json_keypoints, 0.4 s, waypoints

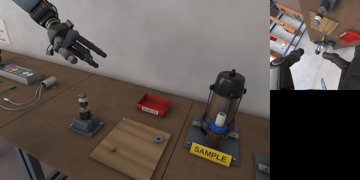R 538 -76 1033, -16 -85 -50, 92 5 -38, 58, tips 0 -49 174, 30 125 157, 0 32 160, -30 125 157. Camera 83 -557 1274, 76 42 -50, 50 -87 3
{"arm": {"points": [557.4, 26.0, 1092.9, 502.3, -78.3, 1048.1, 574.3, -74.5, 1018.6], "thumb": [0.0, -48.8, 174.3], "index": [30.3, 124.9, 156.6], "middle": [0.0, 32.3, 160.4], "ring": [-30.3, 124.9, 156.6]}}

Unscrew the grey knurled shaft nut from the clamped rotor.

{"arm": {"points": [558.6, -6.3, 1111.1, 498.9, -70.6, 1023.9, 547.4, -103.2, 1035.0], "thumb": [0.0, -32.5, 159.7], "index": [30.3, 124.8, 156.7], "middle": [0.0, 30.0, 160.4], "ring": [-30.3, 124.8, 156.7]}}
